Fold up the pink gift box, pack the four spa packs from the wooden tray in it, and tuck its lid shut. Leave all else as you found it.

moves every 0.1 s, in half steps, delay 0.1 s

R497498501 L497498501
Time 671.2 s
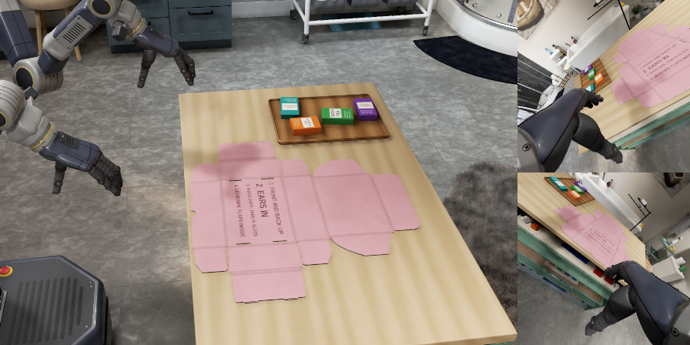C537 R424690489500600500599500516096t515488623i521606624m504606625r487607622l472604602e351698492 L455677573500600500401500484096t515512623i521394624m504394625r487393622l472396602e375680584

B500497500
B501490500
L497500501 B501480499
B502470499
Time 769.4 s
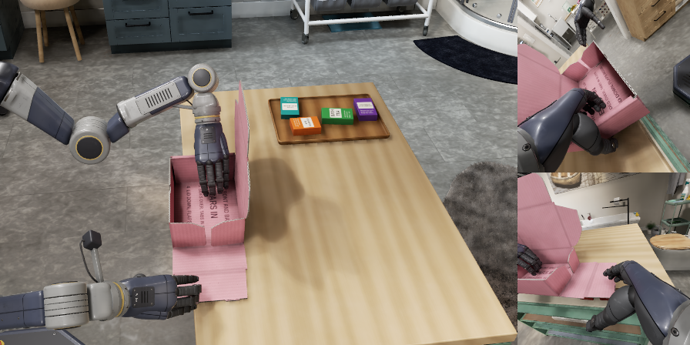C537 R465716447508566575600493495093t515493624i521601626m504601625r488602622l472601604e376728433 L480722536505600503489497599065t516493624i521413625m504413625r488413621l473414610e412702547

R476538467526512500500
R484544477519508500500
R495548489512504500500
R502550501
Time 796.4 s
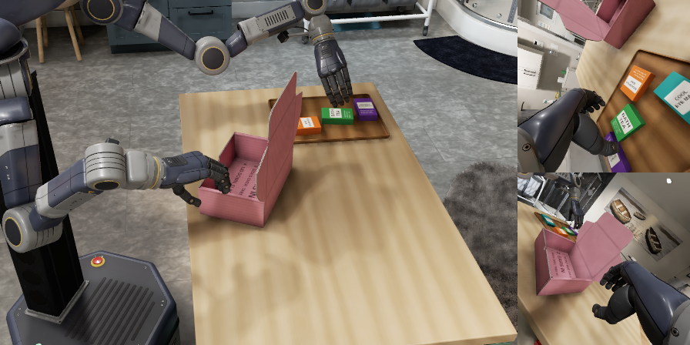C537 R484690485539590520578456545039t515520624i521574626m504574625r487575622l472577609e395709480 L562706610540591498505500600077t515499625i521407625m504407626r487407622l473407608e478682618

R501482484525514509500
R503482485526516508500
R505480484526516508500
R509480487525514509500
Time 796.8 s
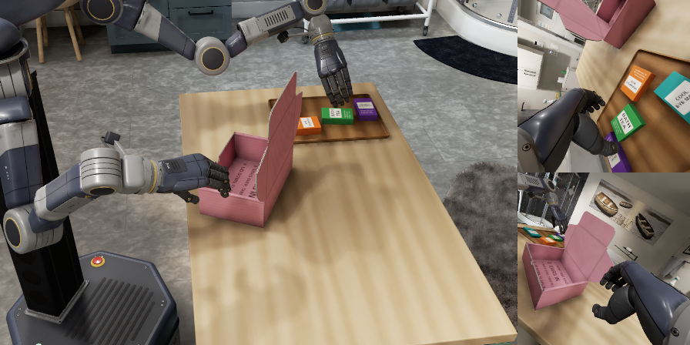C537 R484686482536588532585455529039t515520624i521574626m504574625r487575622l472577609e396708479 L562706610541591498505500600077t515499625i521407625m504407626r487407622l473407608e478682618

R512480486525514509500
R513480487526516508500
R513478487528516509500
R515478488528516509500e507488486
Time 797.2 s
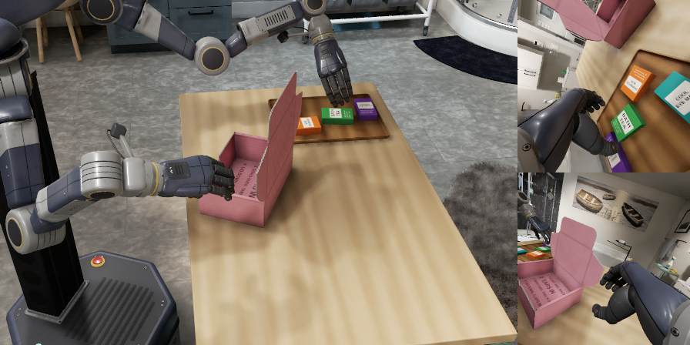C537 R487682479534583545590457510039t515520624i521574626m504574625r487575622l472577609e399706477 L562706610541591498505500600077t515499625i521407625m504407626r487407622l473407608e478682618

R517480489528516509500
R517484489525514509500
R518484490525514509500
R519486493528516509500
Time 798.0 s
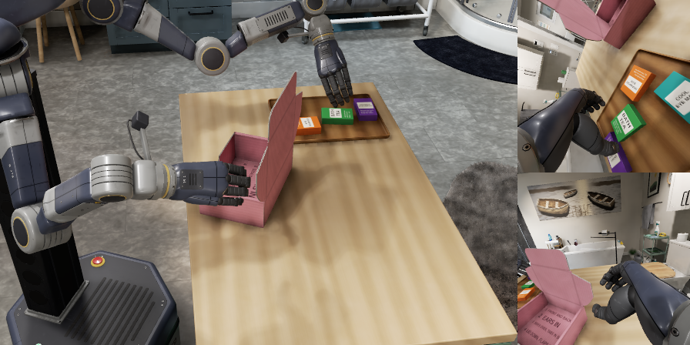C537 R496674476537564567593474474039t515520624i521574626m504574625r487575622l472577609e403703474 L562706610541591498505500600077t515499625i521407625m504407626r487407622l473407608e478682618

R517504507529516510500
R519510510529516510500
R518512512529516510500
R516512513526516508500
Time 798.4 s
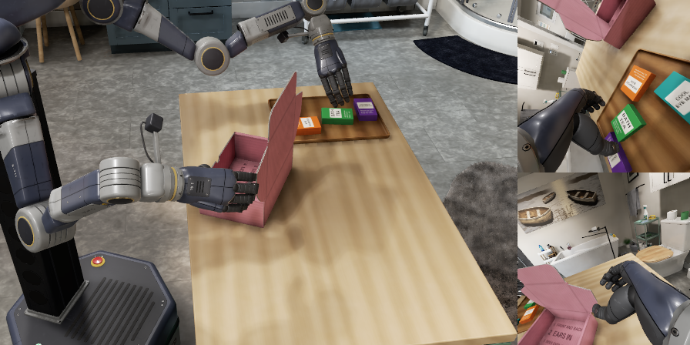C537 R501675478541550576590491457039t515520624i521574626m504574625r487575622l472577609e404705478 L562706610541591498505500600077t515499625i521407625m504407626r487407622l473407608e478682618

R511508512518512505500
R504504508509506504500
hold
hold
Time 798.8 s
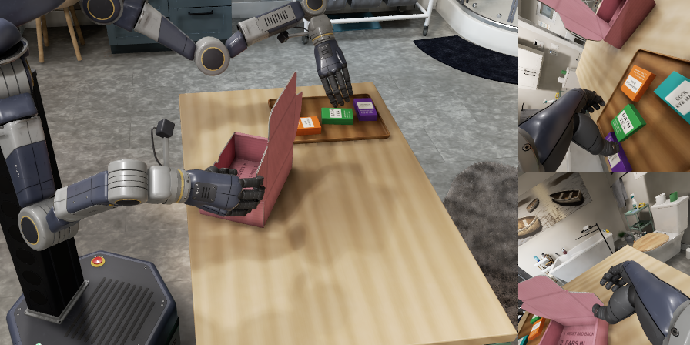C537 R503677480545542579587501450039t515520624i521574626m504574625r487575622l472577609e404707480 L562706610541591498505500600077t515499625i521407625m504407626r487407622l473407608e478682618

hold
hold
hold
R496498499
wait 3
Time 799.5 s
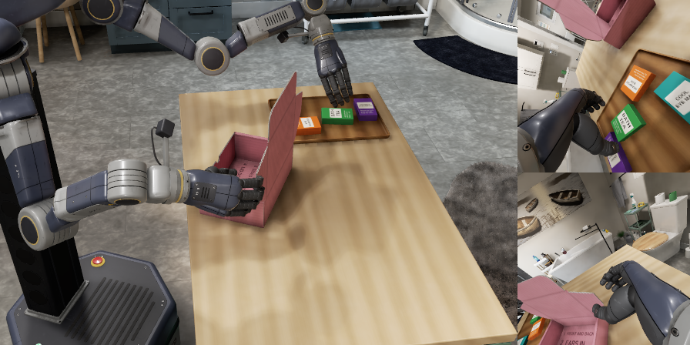C537 R503677480545543578587500450039t515520624i521574626m504574625r487575622l472577609e404707480 L562706610541591498505500600077t515499625i521407625m504407626r487407622l473407608e478682618

L496526499
L494554501
L494560501
L494550501
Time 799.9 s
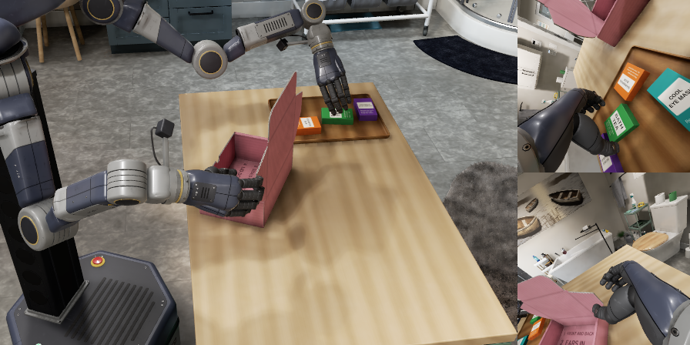C537 R503677480545543578587500450039t515520624i521574626m504574625r487575622l472577609e404707480 L561715610540591498505500600077t515499625i521407625m504407626r487407622l473407608e476686618

L496542499
L497532501
L497516501
hold
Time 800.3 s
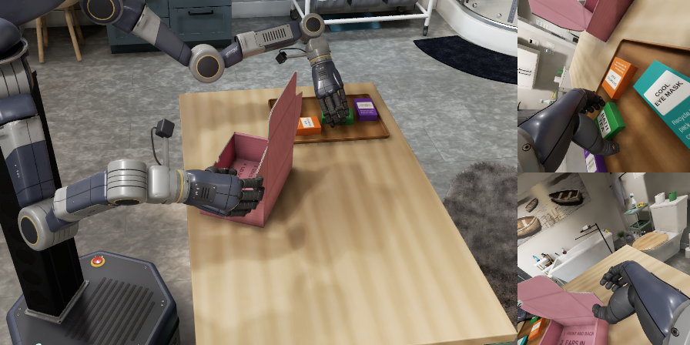C537 R503677480545543578587500450039t515520624i521574626m504574625r487575622l472577609e404707480 L561722610541591498505500600077t515499625i521407625m504407626r487407622l473407608e474688618

hold
Lt500497500i500505500m500504500r500504500l500504501
Lt500496500i500506500m500505500r500505500l500505501
Lt500496500i500506500r500505500l499505501
Lt500496500i500506500m500505500r500505500l499501499
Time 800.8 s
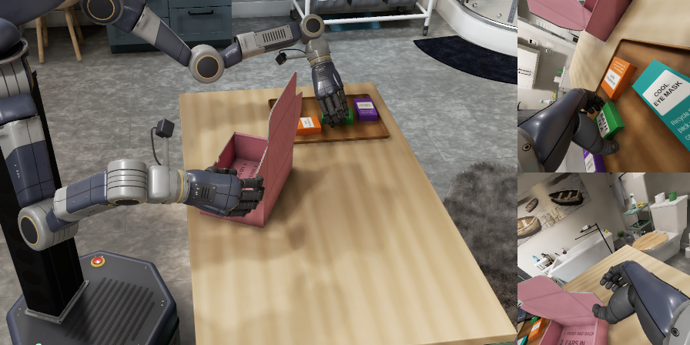C537 R503677480545543578587500450039t515520624i521574626m504574625r487575622l472577609e404707480 L561722610541591498505500600069t515496625i521413625m504411626r487412621l473415610e474688618

Lt500496500i500506500m500505500r500505500l499499499
Lt500496500i500506500m500505500r500505500l499497498
Lt500496500i500505500m500505500r500505500l499497498
Lt500496500i500505500m500505500r500505500l499497498
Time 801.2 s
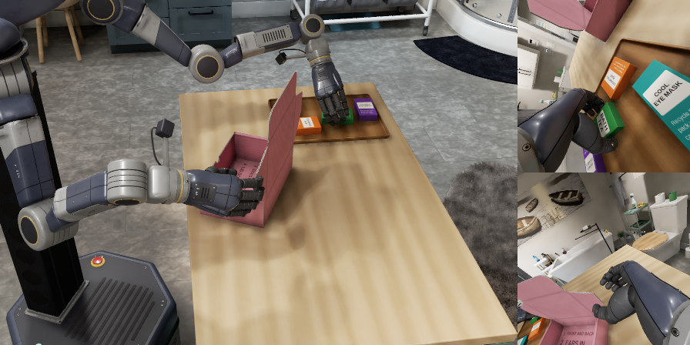C537 R503677480545543578587500450039t515520624i521574626m504574625r487575622l472577609e404707480 L561722610541591498505500600059t515492625i521419625m504417626r487417621l473418611e474688618

Lt500496500i500505500m500505500r500505500l499492498
Lt500496500i500505500m500506500r500505500
Lt500501500i500499500m500506500r500505500
L499500502t500498500i500501500m500501500r500505500
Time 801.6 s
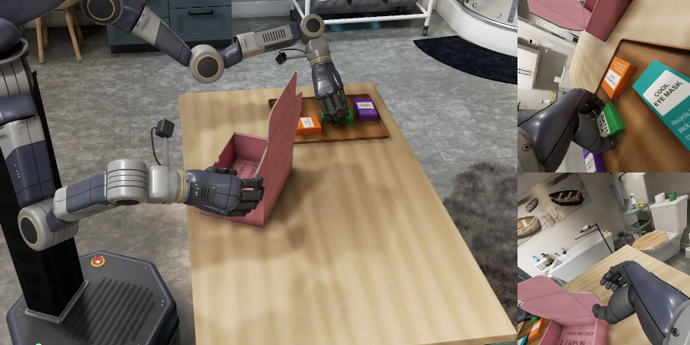C537 R503677480545543578587500450039t515520624i521574626m504574625r487575622l472577609e404707480 L561722610541591498505500600052t515490625i521423625m504423626r487424622l472410609e474688618

Lt500492499i500503499
Lt501487499i500505500m500501499
Lt501487499i500505500m501503499
Lt500487499i500507500m501504499r500503500
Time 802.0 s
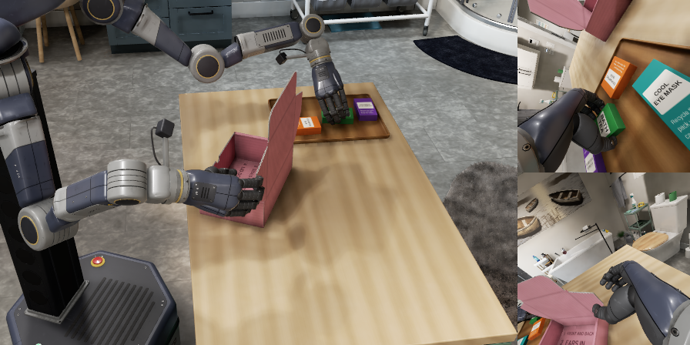C537 R503677480545543578587500450039t515520624i521574626m504574625r487575622l472577609e404707480 L561722610541591498505500600051t515488624i521423625m504422626r487426622l472410609e474688618

Lm500505499
hold
Li500507499
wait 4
L500496500
L500488500
L497466501
L491446499
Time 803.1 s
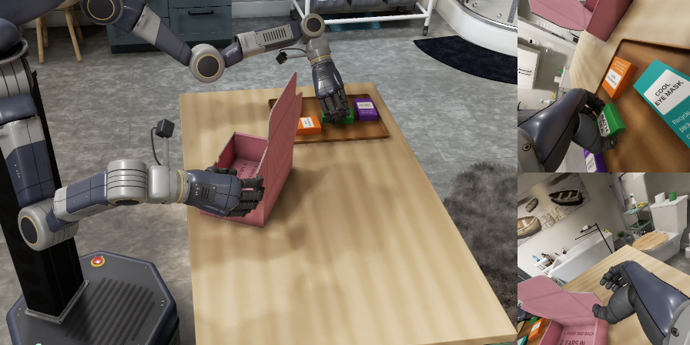C537 R503677480545543578587500450039t515520624i521574626m504574625r487575622l472577609e404707480 L561721610540591498505500600050t515488624i521423626m504423626r487428622l472410609e474688618

L466444490
L438452478500504500500
L415462468500508500500
L404468464500510500500
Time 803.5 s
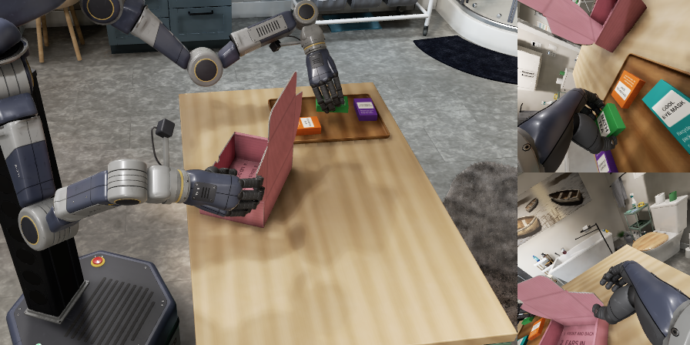C537 R503677480545543578587500450039t515520624i521574626m504574625r487575622l472577609e404707480 L555710607541591498506500600050t515488624i521423626m504423626r487428622l472410609e472691615

L399474460500510500500
L401478454499510502500
L405480447499510502500e459532468
L411480439499512502500e460528476
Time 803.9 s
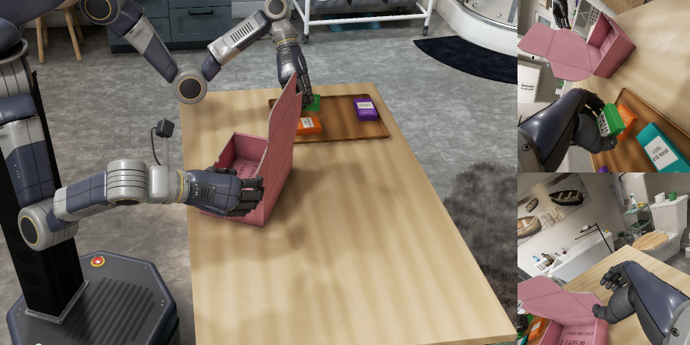C537 R503677480545543579587500450039t515520624i521574626m504574625r487575622l472577609e404707480 L531704597541591495514500599050t515488624i521423626m504423626r487428622l472410609e460702608

L421480427499514502500t499487499r501502499e467522485
L436482415499514502500e472514484
L453486404500512500500e480506475
L464490398500512500500e488502468
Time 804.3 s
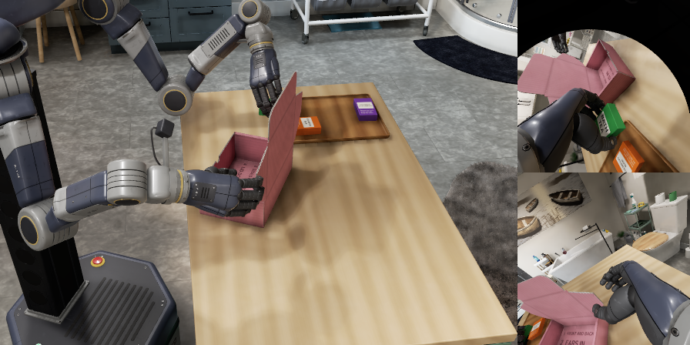C537 R503677480545543578587500450039t515520624i521574626m504574625r487575622l472577609e404706480 L516700580540591491523500597050t515488624i521423626m504423626r488428621l472410609e453706604

L468492395499510502500
L470492396
L468494395500504500500
L467494397
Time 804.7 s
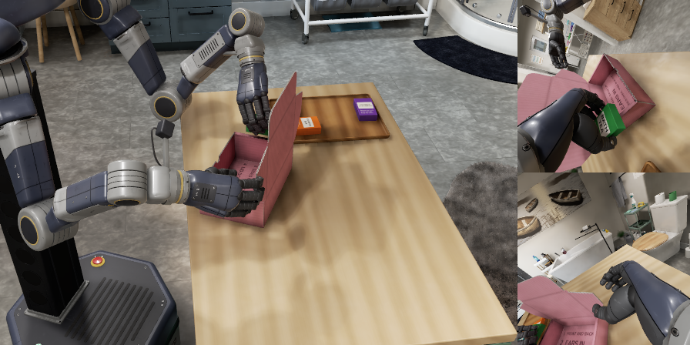C537 R503677480545543579587501450039t515520624i521574626m504574625r487575622l472577609e404707480 L511698559539591489528500596050t515488624i521423626m504423626r488427621l472410609e452706598

R499498502 L469494398498502499500
L471498402498502499500
R499498502 L474506411498502499500
L477514425
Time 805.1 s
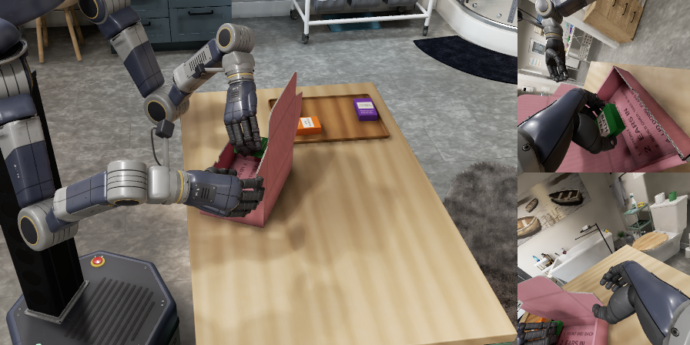C537 R503677480545542579587500450039t515520624i521574626m504574625r487575622l472577609e404706480 L504698536539591488530499595050t515488624i521423626m504423626r488427621l472410609e450704591

L483528446
L489544466
L493562488
L499572504
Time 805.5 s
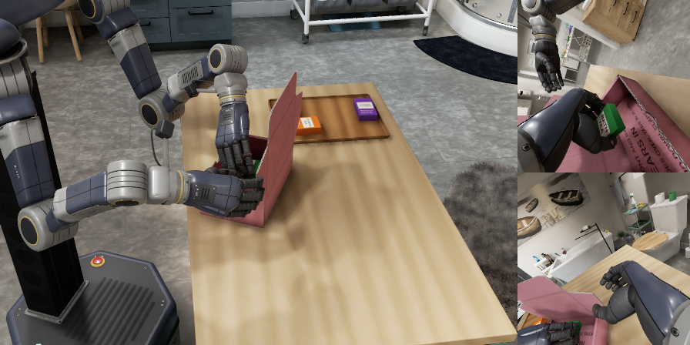C537 R503677480545542579587500450039t515520624i521574626m504574625r487575622l472577609e404706480 L501704523539591488530499595050t515488624i521423626m504423626r488427621l472410609e447705589

L501566510
L499554509e475516512
L498540506
L498528503
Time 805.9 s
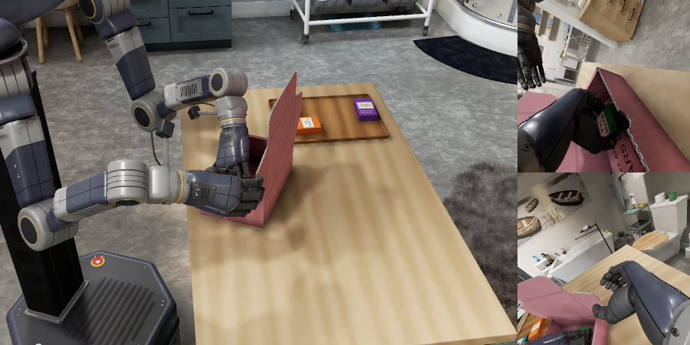C537 R503677480545543579587500450039t515520624i521574626m504574625r487575622l472577609e404706480 L501720524539591488530500595050t515488624i521423626m504423626r488427621l472410609e440710594

L499512502
hold
Lr500501500
hold
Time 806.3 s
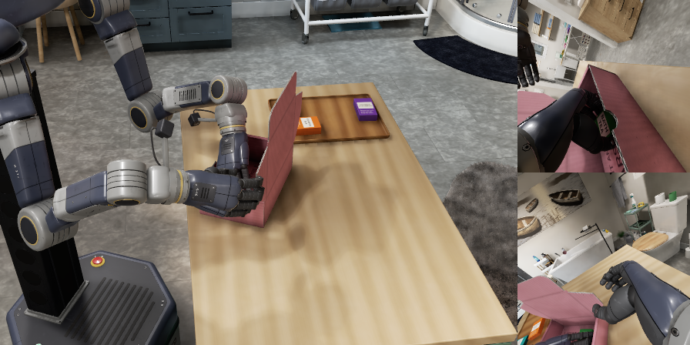C537 R503677480545542579587500450039t515520624i521574626m504574625r487575622l472577609e404706480 L501722524539591487530500595050t515488624i521424625m504423626r488428621l472410609e439711594

Lt500490499i500505499m500503499
Lt500497500i500502500m500501500r500501500
Lt500501500i500499500m500499500r500499500l500499500
Lt500502500i500498500m500498500r500497500l500498499
Lt500503500i500496500m500496500r500496500l500496499
Lt500504500i500495500m500495500r500495500l500495498
Li500491500m500494500r500489500
Lt500501500i500490500l500499500
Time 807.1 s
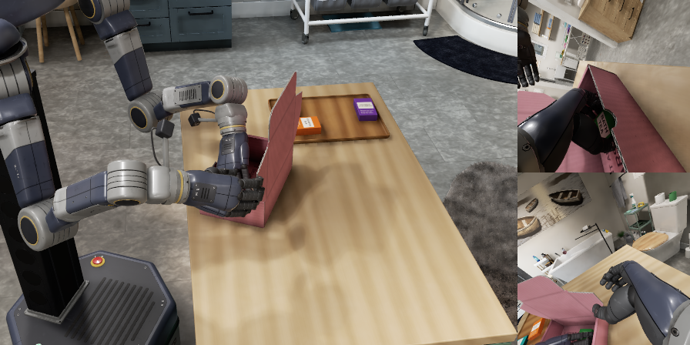C537 R503677480545542579587500450039t515520624i521574626m504574625r487575622l472577609e404706480 L501722524539591487530500595057t515493624i521421625m504419626r488424621l472407608e439711594

Lt500498500i501491500l500503501
L499500502l500505502
L499498502
L498490499
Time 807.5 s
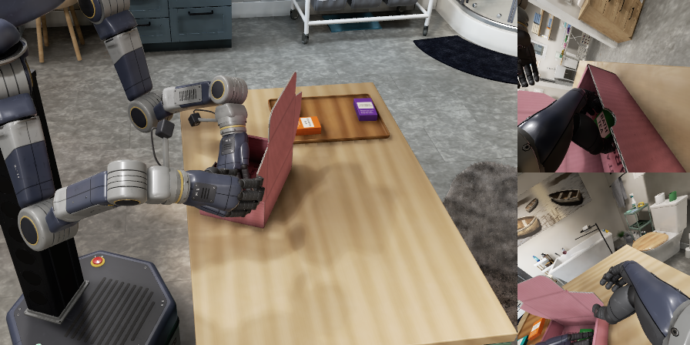C537 R503677480545542579587500450039t515520624i521574626m504574625r487575622l472577609e404706480 L501722524539591487530500595064t515493624i521412625m504415626r488415621l473410609e439711594

L498476499i500499500
L498442496i500503500
L498414499i500504500
L503414521500498500500
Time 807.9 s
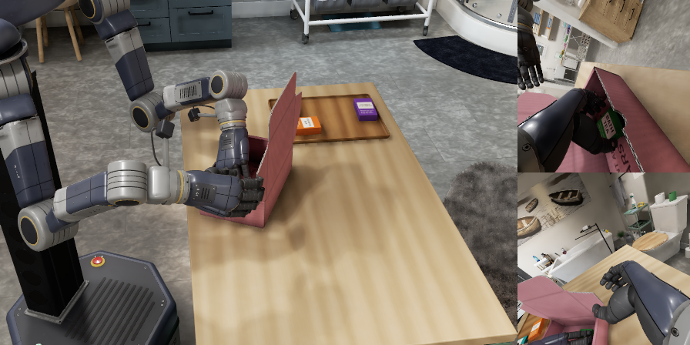C537 R503677480545542579587500450039t515520624i521574626m504574625r487575622l472577609e404706480 L501713523539591488530500595063t515492624i521412625m504415626r488414621l472410609e443708590

L511430548499494502500
L519454573498488503500
L525474593497480505500
L527488601496476507500
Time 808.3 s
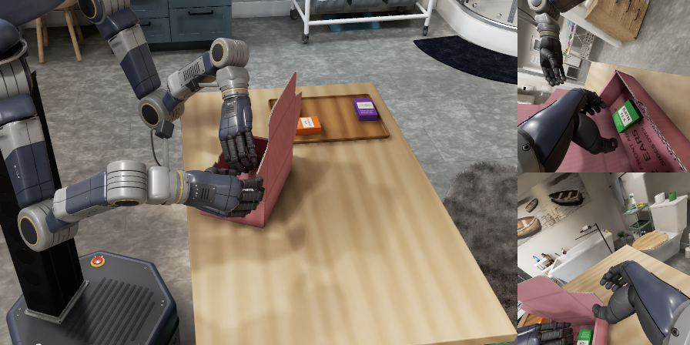C537 R503677480545542579587500450039t515520624i521574626m504574625r487575622l472577609e404706480 L503701532539591489526501597062t515492624i521414625m504415626r488414621l472410609e447706591

L527494604496472507500
L527498601496470507500
L526500596496468507500
L526500584496468507500e497504512
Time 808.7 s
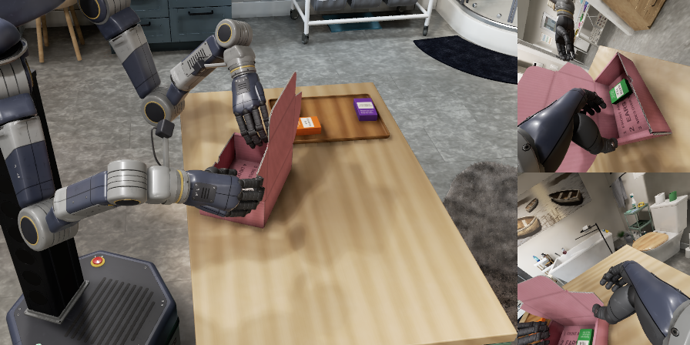C537 R503677480545542579587500450039t515520624i521574626m504574625r487575622l472577609e404706480 L509699554536593493506506600062t515492624i521414625m504415626r488414621l472410609e447708597

L524502573497468508500
L520502561497470508500
L517502554497470505500
L516502549497470505500
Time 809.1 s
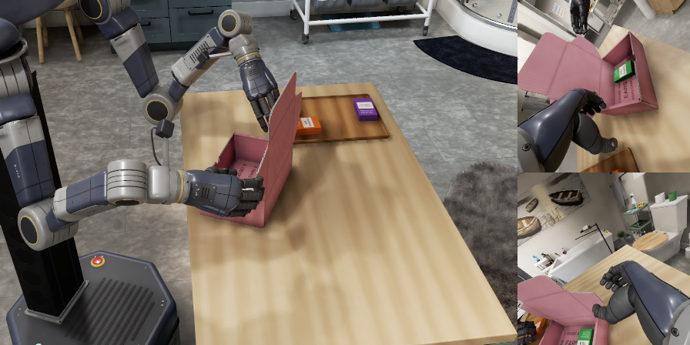C537 R503677480545543579587500450039t515520624i521574626m504574625r487575622l472577609e404706480 L514700570532595498481508598062t515492624i521414625m504415626r488414621l472410609e446709600

L515504546496470507500
L515504543496470507500
L514504540496468507500
L514504538497470505500
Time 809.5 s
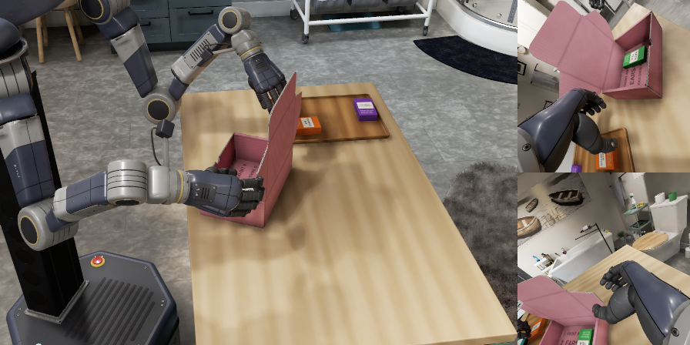C537 R503677480545542579587500450039t515520624i521574626m504574625r487575622l472577609e404706480 L518701581527596502459510591062t515492624i521414625m504415626r488414621l472410609e446710602

L514504540497470505500
L515504543496470507500
L515504543496468507500
L516502541496468507500
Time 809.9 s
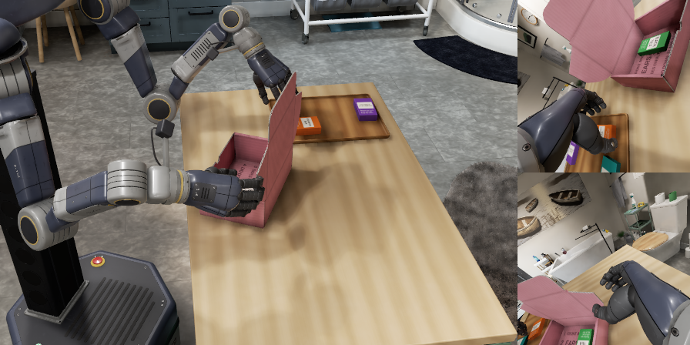C537 R503677480545542579587500450039t515520624i521574626m504574625r487575622l472577609e404706480 L521702589522598504439510578062t515492624i521414625m504415626r488414621l472410609e445710603

L515502543494466506500
L515504543494464506500
L515504543496464507500
L516504541495466508500
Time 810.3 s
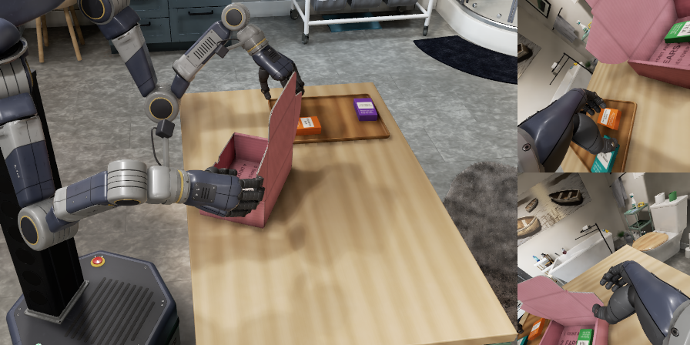C537 R503677480545543578587500450039t515520624i521574626m504574625r487575622l472577609e404706480 L524703599516599505420510559062t515492624i521414625m504415626r488414621l472410609e446710603

L516504541495466508500
L516504541496464507500
L514504540496466507500
L512504537496468507500
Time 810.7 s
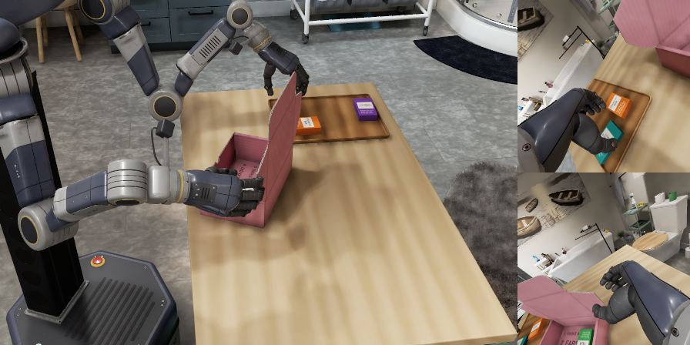C537 R503677480545543578587500450039t515520624i521574626m504574625r487575622l472577609e404706480 L528704608508600504407506536062t515492624i521414625m504415626r488414621l472410609e448709603

L511504534497470505500e513492492
L510504533497472505500
L510502528497476505500
L510500525498480503500
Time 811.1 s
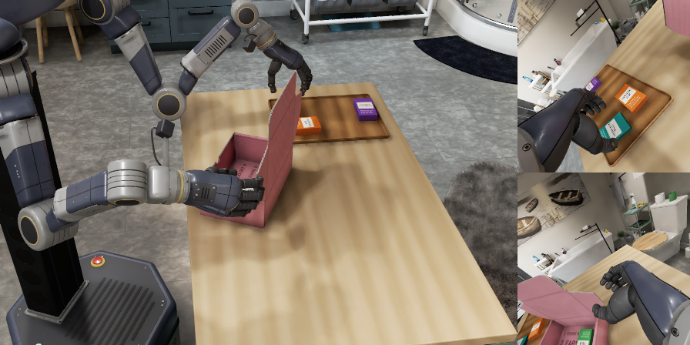C537 R503677480545543578587500450039t515520624i521574626m504574625r487575622l472577609e404707480 L530706616502600501401502511062t515492624i521414625m504415626r488414621l472410609e452707602

L506502520498484503500
L501500513499490502500
hold
hold
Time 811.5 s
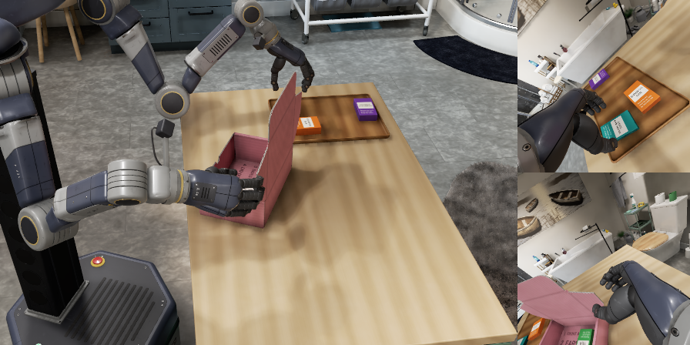C537 R503677480545543578587500450039t515520624i521574626m504574625r487575622l472577609e404706480 L532706619500600500400500501062t515492624i521414625m504415626r488414621l472410609e453706602

hold
L499528502
L499554502
L499560502
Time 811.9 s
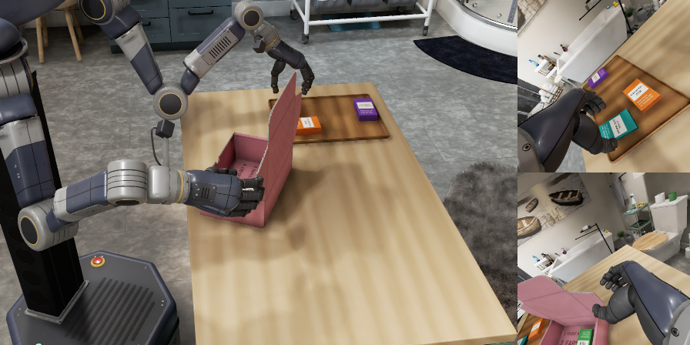C537 R503677480545543578587500450039t515520624i521574626m504574625r487575622l472577609e404706480 L532710619500600501400500501062t515492624i521414625m504415626r488414621l472410609e451707602

L499552502
L497542501
L497532501
L497516501
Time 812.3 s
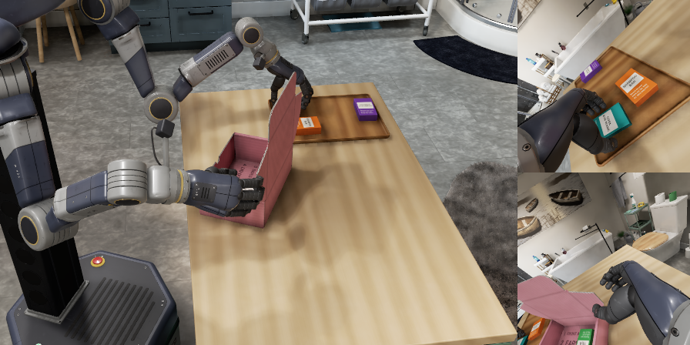C537 R503677480545543578587500450039t515520624i521574626m504574625r487575622l472577609e404706480 L532721619500600500400500501062t515492624i521414625m504415626r488414621l472410609e445711604

hold
hold
L499500502t500496500i500505500m500504500r500505500l500503500
Lm500505500l500504500
Lt500496500i500505500m500505500r500505500l500504500
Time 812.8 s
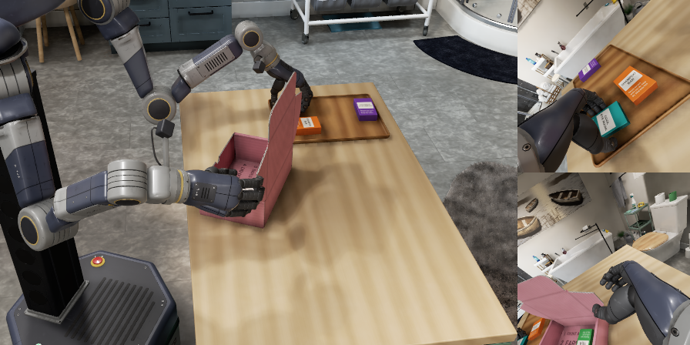C537 R503677480545543578587500450039t515520624i521574626m504574625r487575622l472577609e404706480 L532722619500600500400500501058t515490625i521417625m504417626r488417621l472413609e443712604

Lt500496500i500505500m500506500r500505500l500504500
Lt500496500i500505500m500506500r500505500l500505500
Lt500496500i500505500m500506500r500505500l500504500
Lt500501500i500505500m500506500r500505500l500504500
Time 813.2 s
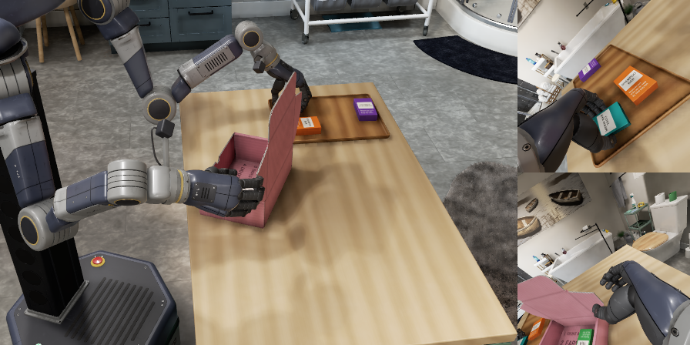C537 R503677480545543578587500450039t515520624i521574626m504574625r487575622l472577609e404706480 L532722619500600500400500501048t515486625i521423625m504423626r488423621l472419609e443712604

Lt500498500i499500500m500501500r500505500l500508500
Lt500492499i500501500m501500499
Lt500486499i500503500m501501499r500499500
Lt500486498i500505499r500501500
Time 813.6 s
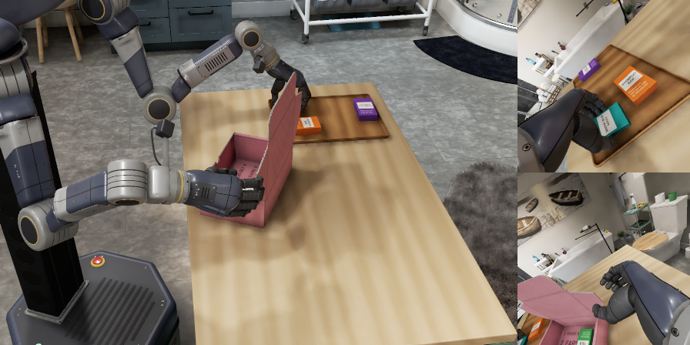C537 R503677480545543578587500450039t515520624i521574626m504574625r487575622l472577609e404707480 L532722619500600500400500501047t515486624i521424625m504424625r487426622l472427609e443712604

L497498501t500487498i500507499m500505499r500501500l500502500
hold
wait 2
L499496502
L499490502
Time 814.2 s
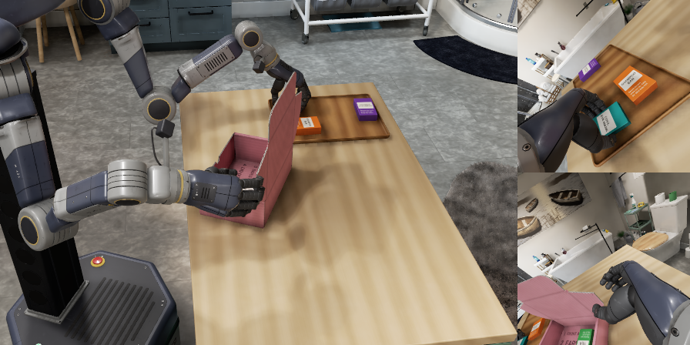C537 R503677480545543578587500450039t515520624i521574626m504574625r487575622l472577609e404706480 L532722619500600500400500501045t516485624i521424625m504425625r487425622l472429609e443712604

L499470502
L497450498
L487442472500504500500
L476446441500508500500
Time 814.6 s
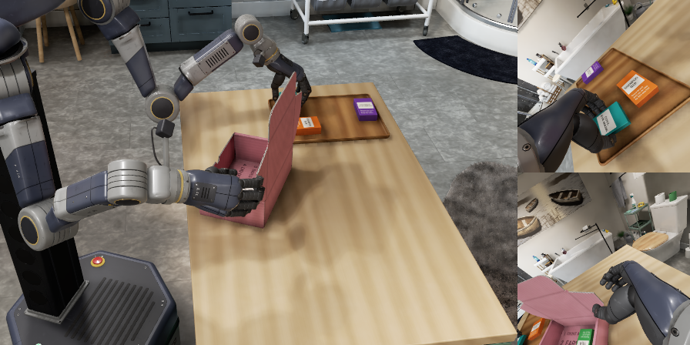C537 R503677480545543578587500450039t515520624i521574626m504574625r487575622l472577609e404706480 L531715619500600500400500501045t516485624i521424625m504425625r487425622l472429609e447709603

L470454418500512500500
L467462409500514500500
L465466403499514502500
L467470401499514502500
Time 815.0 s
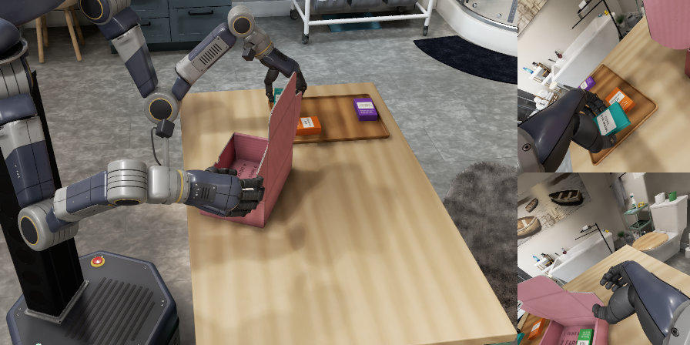C537 R503677480545543578587500450039t515520624i521574626m504574625r487575622l472577609e404707480 L526706603501600501400500509045t516485624i521424625m504425625r487425622l472429609e447709599

L465474400500516500500e490492467
L465478400500514500500
L463484399500514500500
L465488400500512500500
